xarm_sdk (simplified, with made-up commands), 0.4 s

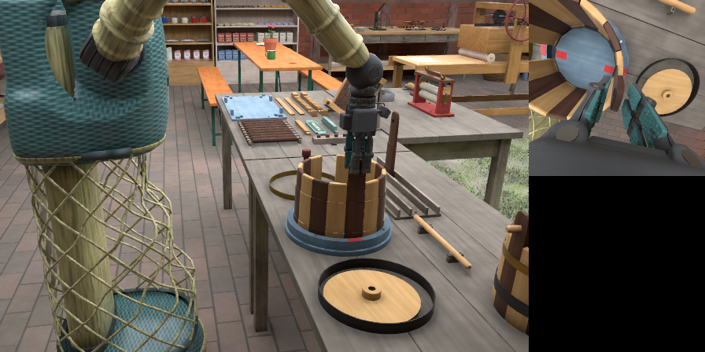R 691 -464 243, 0 0 -100, 8 -100 0, 30. Base. Camera 329 -1619 666, 10 93 -36, 99 -11 1
arm.set_servo_cartesian([691.4, -464.4, 242.5, 179.8, -0.1, 4.4])
arm.set_gripper_position(229)
base.move(0.0, 0.0, 0.0)

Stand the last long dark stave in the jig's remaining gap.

arm.set_servo_cartesian([692.0, -464.5, 249.8, 179.8, -0.2, 4.4])
